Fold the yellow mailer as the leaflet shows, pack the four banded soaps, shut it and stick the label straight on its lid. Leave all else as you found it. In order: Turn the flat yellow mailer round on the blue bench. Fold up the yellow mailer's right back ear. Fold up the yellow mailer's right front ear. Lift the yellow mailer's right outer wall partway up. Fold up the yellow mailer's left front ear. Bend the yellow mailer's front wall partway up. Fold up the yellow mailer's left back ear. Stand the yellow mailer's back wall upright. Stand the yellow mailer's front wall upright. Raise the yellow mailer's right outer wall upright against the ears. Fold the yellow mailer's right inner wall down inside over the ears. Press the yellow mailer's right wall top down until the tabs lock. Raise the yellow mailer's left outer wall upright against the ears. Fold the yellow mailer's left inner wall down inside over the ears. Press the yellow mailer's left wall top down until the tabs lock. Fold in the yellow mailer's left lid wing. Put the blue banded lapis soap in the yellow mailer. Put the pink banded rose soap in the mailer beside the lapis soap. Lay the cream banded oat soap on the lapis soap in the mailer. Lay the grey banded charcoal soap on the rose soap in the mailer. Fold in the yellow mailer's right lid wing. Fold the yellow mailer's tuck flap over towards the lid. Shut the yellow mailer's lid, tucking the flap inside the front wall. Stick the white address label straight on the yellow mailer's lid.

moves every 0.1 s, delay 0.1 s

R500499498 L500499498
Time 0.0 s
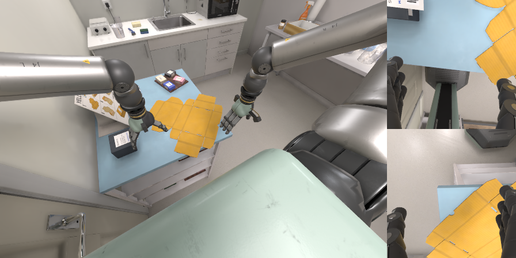C555 R558630350500600501412500452126t500425645i523574647m500574647r477574647e609513317 L455625327499600499588501548126t500576645i523426647m500426647r477426647e410522277 E471555

B500497500
B499491500
B499482500
R502500500 L502499500 B498472500
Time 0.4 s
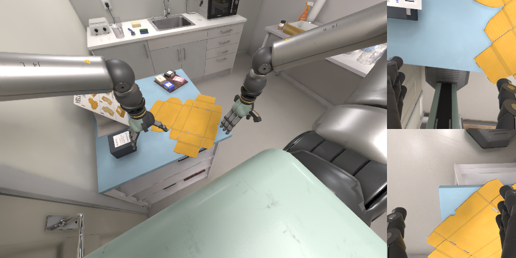C555 R559630350500600501412501452126t500425645i523574647m500574647r477574647e611513317 L456624327500600500588501548126t500576645i523426647m500426647r477426647e411522278 E471555

B498464500
B497457500
B497451500
B497446500
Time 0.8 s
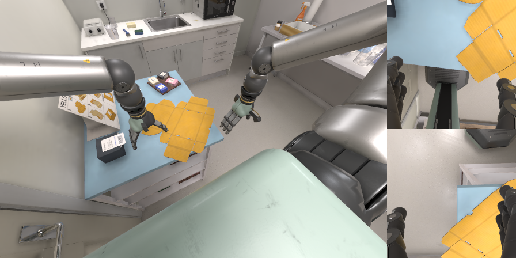C555 R558630350500600500412500452126t500425645i523574647m500574647r477574647e610513317 L456624327499600499588501548126t500576645i523426647m500426647r477426647e411522277 E471555

B497444500
B497442500
B496442500
B496442500
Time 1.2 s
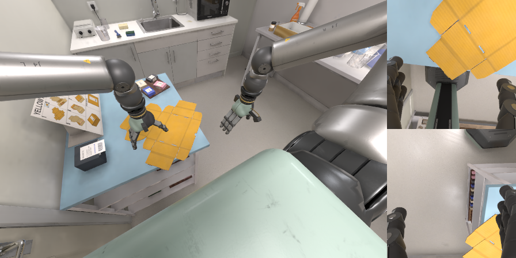C555 R558630350500600500412500452126t500425645i523574647m500574647r477574647e609513317 L455624327499600499588501548126t500576645i523426647m500426647r477426647e410522277 E471555

B497445500
B497449500
B497453500
B498461500
